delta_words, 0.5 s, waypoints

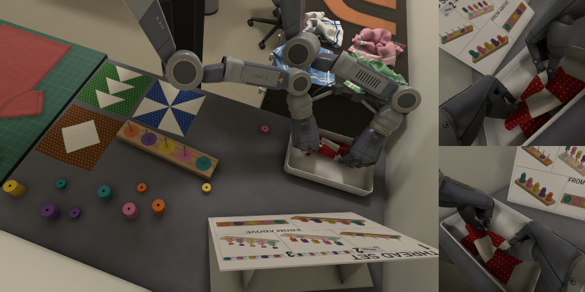R 365 713 415, 46 88 10, 1 10 -99, 0, tips 13 43 125, 20 53 126, 6 45 62, -11 44 55, -22 42 51. L 464 721 376, -3 100 5, 48 -3 88, 0, tips 15 -39 125, 17 -52 126, 6 -43 69, -10 -40 62, -20 -39 56. Base. Camera 740, 8 87 49, 100 -9 0

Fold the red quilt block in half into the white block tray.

R up 14 cw 1t503520493i499481492m500500500r500500500l501499501 L up 18 tipaway 0t504466483i507534481m500500495r500499496l500499496 B500500500
